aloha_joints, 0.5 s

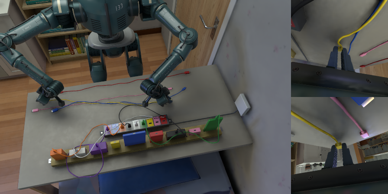R joints 91 61 -119 109 71 -107 -12, 337 -432 30, -31 -63 -71, 89 -45 0, 14. L joints 87 28 -108 86 74 -102 -24, 485 251 32, -6 57 -82, -99 -12 -1, 10. Torso joints 409. Base. Camera 1074 5 1052, -52 10 -85, 19 98 0
[1.520, 0.497, -1.885, 1.495, 1.289, -1.787, -0.423, 0.09, 1.591, 1.065, -2.084, 1.899, 1.234, -1.860, -0.216, 0.13, 0.409, 0.000, 0.000, 0.000]

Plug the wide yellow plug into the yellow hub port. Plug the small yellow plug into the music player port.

[1.820, 0.679, -1.901, 1.738, 1.502, -1.797, -0.266, 0.00, 1.900, 1.141, -2.015, 2.030, 1.461, -1.973, -0.126, 0.00, 0.407, 0.000, 0.000, 0.000]
